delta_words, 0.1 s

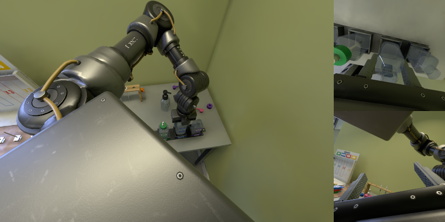R -54 445 123, -53 -50 68, 83 -47 29, 110. L 76 591 307, 0 100 0, 99 0 14, 53. Base. Head 43 56. Camera 708, 0 83 55, 100 0 0

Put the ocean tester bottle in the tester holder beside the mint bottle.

R away 1 L down 24 close 3 B500500500 E500500
